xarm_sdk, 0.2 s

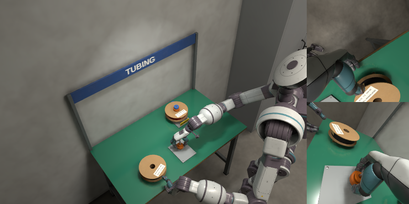R 619 203 52, -2 0 -100, 83 56 -1, 47, tips 22 23 153, 34 90 154, 9 90 154. L 564 539 64, 85 -37 -37, 34 -14 93, 62, tips 22 -17 153, 34 -99 154, 9 -99 154. Base. Camera 90 1299 1746, 40 -59 -70, -86 -50 -7
right.set_servo_cartesian([619.1, 202.9, 51.6, -179.4, -0.7, 124.3])
right.set_gripper_position(332)
right.move_thumb(21.7, 23.3, 153.1)
right.move_index(33.9, 90.0, 154.5)
right.move_middle(9.2, 90.5, 154.2)
left.set_servo_cartesian([564.4, 539.1, 63.6, 111.7, 0.1, 66.8])
left.set_gripper_position(440)
left.move_thumb(21.8, -17.0, 153.3)
left.move_index(33.6, -99.0, 154.5)
left.move_middle(8.8, -99.1, 154.3)
base.move(0.0, 0.0, 0.0)

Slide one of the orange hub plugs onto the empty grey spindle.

right.set_servo_cartesian([619.0, 201.8, 50.6, -179.1, -0.7, 124.3])
right.set_gripper_position(241)
right.move_thumb(22.6, 23.2, 153.1)
right.move_index(33.9, 91.0, 154.4)
right.move_middle(9.2, 91.5, 154.2)
left.set_servo_cartesian([564.9, 539.3, 63.7, 111.7, 0.1, 66.8])
left.set_gripper_position(442)
left.move_thumb(21.7, -17.2, 153.3)
left.move_index(33.6, -99.3, 154.5)
left.move_middle(8.8, -99.6, 154.3)
base.move(0.0, -0.1, 0.0)
